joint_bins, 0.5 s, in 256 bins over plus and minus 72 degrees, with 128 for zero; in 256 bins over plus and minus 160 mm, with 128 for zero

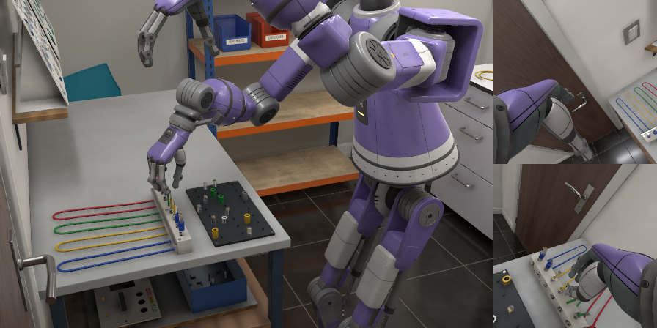R joints 46 16 -33 99 26 -81 12, 517 -50 104, -1 0 -100, 90 43 0, 15, tips 15 32 124, 24 62 125, 6 62 125, -10 40 65. L joints 110 37 -48 85 63 -108 35, 536 209 497, 0 0 -100, -100 0 0, 96, tips 15 12 123, 21 -106 124, 4 -106 125, -13 -107 122. Torso joints 516. Base. Camera 765 1156 773, -31 -84 -45, -94 35 -1

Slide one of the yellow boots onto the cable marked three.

116 129 123 149 120 121 137 42 128 128 128 128 128 128 128 128 128 128 128 128 128 128 128 128 128 128 128 255 128 128 128 128 128 128 128 128 128 128 128 128 128 128 128 128
